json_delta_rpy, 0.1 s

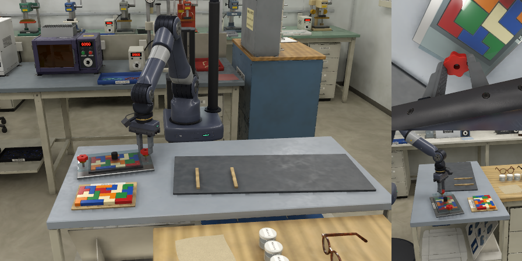R 501 -191 58, 0 0 -100, -52 -85 0, 34. Base. Camera 1923 -145 716, -92 10 -38, 11 99 0

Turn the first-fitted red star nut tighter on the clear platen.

{"arm": {"position": {"x": 0.0, "y": -0.3, "z": -0.2}, "rotation": {"roll": 0.0, "pitch": 0.0, "yaw": -4.1}, "grip": 0.23}}
